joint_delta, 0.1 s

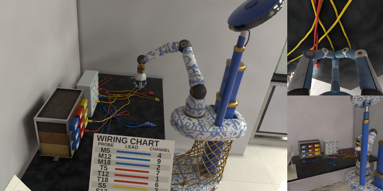R joints 82 43 56 101 138 -60 -95, 406 -323 23, 0 -3 -100, -8 -100 3, 1, tips 0 -8 132, 8 4 133, -7 5 132. Torso joints 468. Base. Camera 710 1411 990, -17 -85 -50, -99 15 7

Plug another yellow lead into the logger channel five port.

R516496504500503497485499t500507495i490495492m508495494
